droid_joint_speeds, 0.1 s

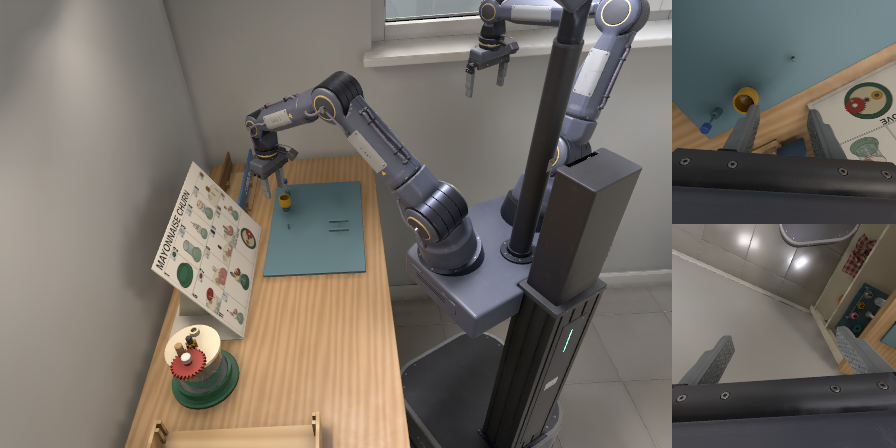R joints 2 4 15 98 -21 83 16, 381 -231 337, 0 0 -100, 0 100 0, 110. L joints 8 42 -21 70 -6 63 5, 546 411 140, 0 0 -100, -43 90 0, 50. Torso joints 580. Base. Camera -600 794 1001, 68 -34 -65, -50 -86 -7

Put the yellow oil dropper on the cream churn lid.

[0.00, 0.00, 0.00, 0.00, 0.00, 0.00, 0.00, 0.00, -0.12, 0.40, 0.05, -0.32, 0.01, 0.00, 0.18, 0.54, 0.000, 0.000, 0.000, 0.00]
